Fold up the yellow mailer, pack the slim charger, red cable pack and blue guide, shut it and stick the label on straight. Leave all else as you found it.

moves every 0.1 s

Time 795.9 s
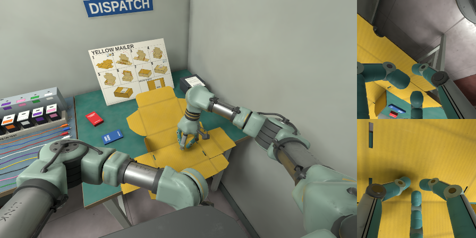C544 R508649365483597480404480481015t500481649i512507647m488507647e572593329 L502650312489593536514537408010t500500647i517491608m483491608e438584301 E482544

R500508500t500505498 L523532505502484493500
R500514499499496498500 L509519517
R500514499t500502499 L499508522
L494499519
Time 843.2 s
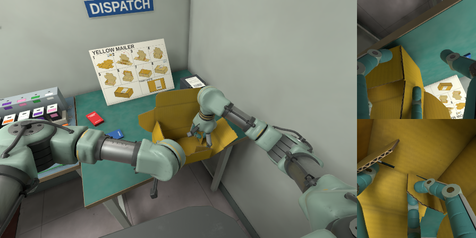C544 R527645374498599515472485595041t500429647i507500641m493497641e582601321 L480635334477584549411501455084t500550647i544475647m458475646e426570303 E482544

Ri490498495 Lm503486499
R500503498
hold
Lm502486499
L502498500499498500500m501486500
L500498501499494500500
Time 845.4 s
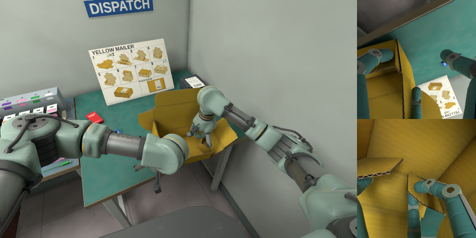C544 R527645374498599515473485595041t500429647i507501641m493497641e581601321 L478633337469583547417500445084t500550647i544476647m457475646e429567304 E482544

L504499509503516501500i497498500
L506501509500516500500m500500501
L506502509498516499500i497497500
L506503508498513499500
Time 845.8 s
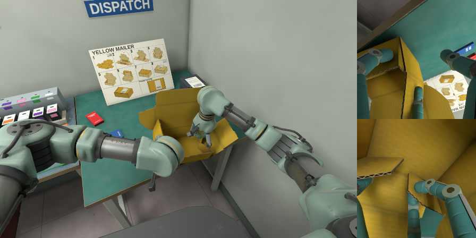C544 R527645374498599515474485595041t500429647i507501641m493497641e582601321 L480633341478581555408500462083t500550647i544476646m456480647e425570303 E482544

L505502505498509499500
L504502503m502491500
L504501501499503499500i498498500m502489500
L504500500m502487500
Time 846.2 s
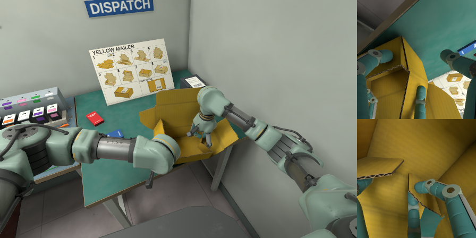C544 R528645374498599515474485595041t500429647i506501641m493497641e582601321 L480634342482582555405500468082t500550647i543475646m455484646e423572302 E482544

Lm502486501
Lm502484501
Lm502483501
Lm502483500
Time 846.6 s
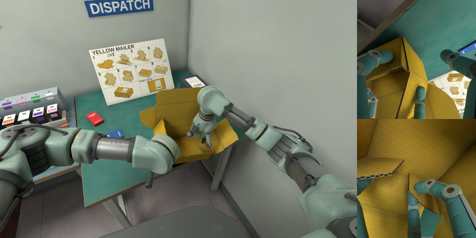C544 R528645374498599515474485595041t500429647i506502641m493497641e582601321 L480634343483582555405501469083t500550647i542474646m455482647e423572302 E482544

Lm503483500
Li499500501m503482500
Lm502484500
Li500501500m502483499
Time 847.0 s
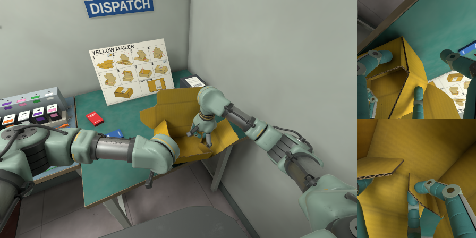C544 R528645374498599515474485595041t500429647i506502641m493497641e582601321 L480634343483582555405501469084t500550647i543474647m455478647e423572302 E482544

Lm503483499
Lm503484499
L502501500499502501500m503488499
L499504502499505501500m504491499
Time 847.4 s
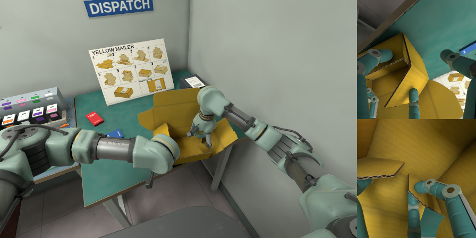C544 R527645374498599515474485595041t500429647i507501641m493497641e582601321 L481634342483582555405501469088t500550647i544475647m456467646e423572302 E482544

L497506504499507500500m504493499
L498506505498507499500m504496500
L502505505497505499500i497500500m503498500
L508505506495503499500m502500500
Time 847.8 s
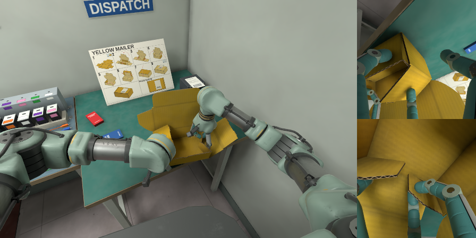C544 R527645374498599515473485595040t500429647i507501641m493498641e581601321 L480635344487582555403501476087t500550647i544475646m460464646e420574300 E482544

L512504507493502499500m501502500
L514504509491501498500i497500500m501503501
L513503509489500498500m501502501
L512502509488500497500m501502501
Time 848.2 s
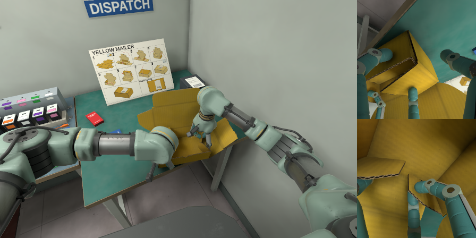C544 R527645374498599515473485595040t500429647i507501641m493498641e581601321 L484637346489587549403500477085t500550647i545476646m460469646e423574301 E482544

L509500508484500497500i496499500m500502501
L506496507479499495500m499502500
L503491507473499494500i495498500m499503500
L501487507469499492500m498503500
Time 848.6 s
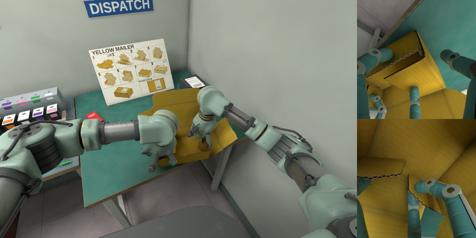C544 R527645374498599515474485595041t500429647i507501641m493497641e581601321 L486637348492595531403499477084t500550647i544475647m459473646e427571303 E482544

L500486507469500492500m497503500
L499488508473500493500i496499500m497503500
L498492512480500494500
L496495518i500501500m498501501
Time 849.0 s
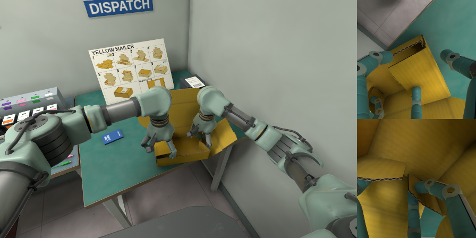C544 R527645374498599515474485595041t500429647i507501641m493497640e581601321 L486633350499600501403500477082t500550647i540474647m457476646e432568305 E482544

L495498522i502501500m498500501
L495499522i503501500
L495500518m497499500
L497500511
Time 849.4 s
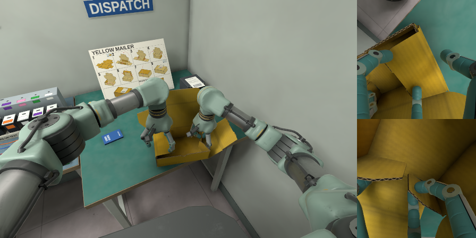C544 R527645374498599515474485595041t500429647i507501641m493497640e581601321 L485633357501600496403501477082t500550647i543475647m458477647e438568306 E482544

Lm497498500
Lm497498500
hold
hold
L499504500501501500500t500492500i494504500m506503500
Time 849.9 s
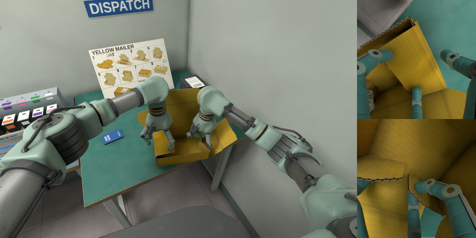C544 R527645374498599515473485595041t500429647i507501641m493497640e581601321 L484633359501600497403500477083t500550647i543475647m457476646e440568306 E482544

L499507502502501500500t500488500i490506500m511505500
L498511503502502500500t500488500i490506500m511505500
L498513503502502500500t500488500i490506500m511506500
L498514502502502500500t500488500i490506500m510506500
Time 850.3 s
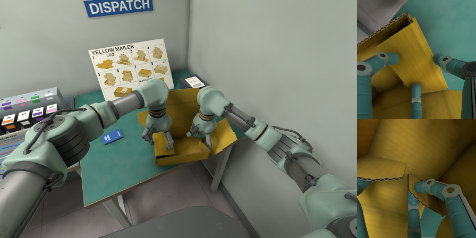C544 R527645374498599515474485595041t500429647i507501641m493497640e581601321 L484635360501600499402501478064t500538647i534480647m464479647e440570305 E482544

L498515502t500500499i489506500m510506500
L499517501t500501499i495503500m510507500
L499517501t500501499i495503500m504503500
L498516501500500499500i496503500m504503500
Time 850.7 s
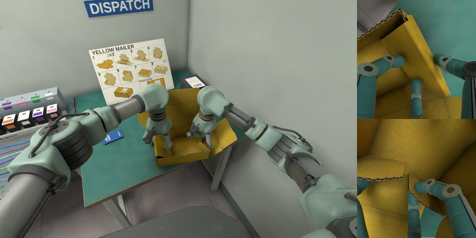C544 R527645374498599515474485595041t500429647i507501641m494497640e581601321 L484640361501600500402501480048t500538647i525485647m475485647e441573305 E482544

L496514500t500494499i493504498m506504498
L494514500t500483495i481512490m518511491
L493513500t500473490i471517481m528517482
L493512500t500473489i473517481m527517482
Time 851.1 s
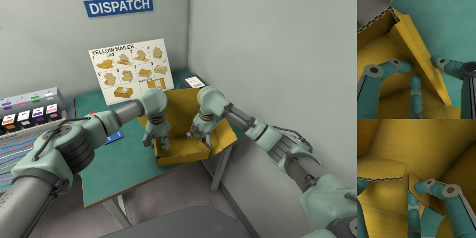C544 R527645374498599515474485595041t500429647i507501641m493497640e581601321 L482644361502600500402502480020t500530644i509492640m490492640e441575304 E482544

L495511501501500499500t500475490i481513487m519513488
L496512501t500477491i485512490m515511490
L495513501
L496514501500500499500i485511490
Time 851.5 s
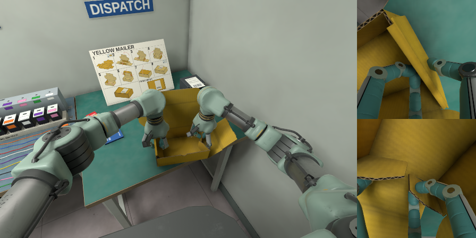C544 R527645375498599515473485595041t500429647i507502641m493499641e581602322 L481645363502600501402502480012t500526643i505494639m495494638e440576305 E482544

L497515501t500481493i487510491m511510492
Lt500484494i489510493m509509494
L498513500500500499500t500486495i491509494m507508496
L498512500t500487496i492508495m505507497
